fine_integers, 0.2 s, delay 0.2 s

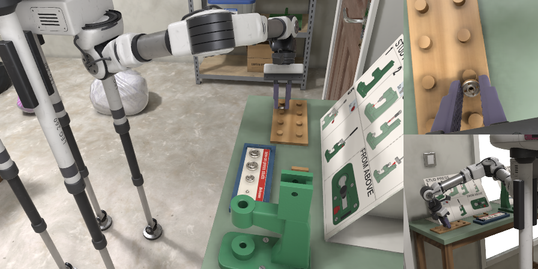R 713 135 30, 7 -46 -88, -99 -13 0, 21. Camera 776 -756 596, -27 75 -60, 95 29 -8
71312,13496,3000,20903,-18287,5233,2076

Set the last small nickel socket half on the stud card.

70782,7911,6504,21334,-18839,4512,1776
